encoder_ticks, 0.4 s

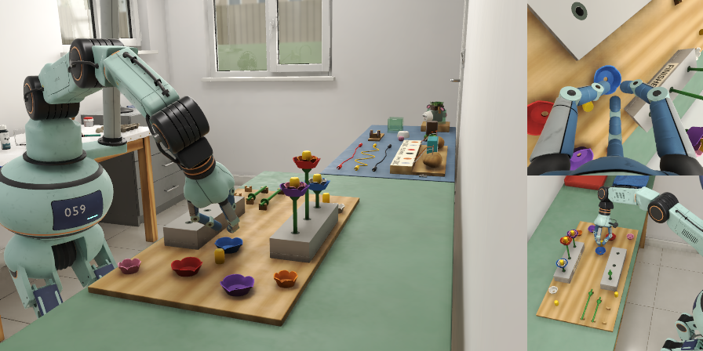R joints 8 61 42 30 84 -64, 620 25 78, -16 50 -85, 69 67 26, 18, tips 0 -17 147, 15 8 146, -14 8 146. Torso joints 255. Base. Camera 1316 -598 406, -67 70 -25, 73 68 -3
2143,2748,2529,2384,3002,1318,18,0,-17,147,15,8,146,-14,8,146,255,0,0,2048

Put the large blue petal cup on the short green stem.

2165,2659,2740,2499,2849,1389,18,0,-18,147,15,9,146,-14,8,146,255,0,0,2048
